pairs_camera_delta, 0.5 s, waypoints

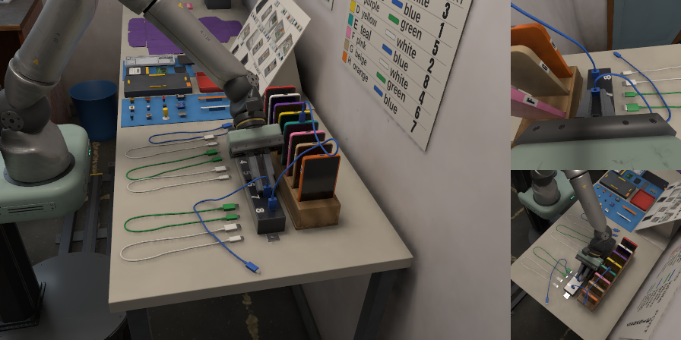R 21 31 918, 23 94 -24, -96 18 -21, 15. Base. Camera 621, 4 -81 -59

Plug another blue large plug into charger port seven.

position x=-1 y=-2 z=+0 rotation rx=+0.7 ry=-0.2 rz=+0.3 grip=+15 | base forward=+0 left=+0 turn_left=+0.0
